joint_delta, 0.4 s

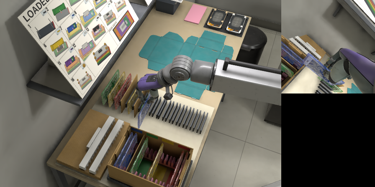R joints -25 91 217 -3 -54 5, 781 352 226, 0 0 -100, 93 36 0, 4, tips 15 38 122, 24 57 122, 6 57 122, -8 28 65, -17 31 56. Torso joints 673. Base. Camera 292 946 1205, 42 -48 -77, -76 -65 0

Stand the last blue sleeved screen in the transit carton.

R419497519450494586496t501511496i499495498m499494498r500500499l501500502 B500500500
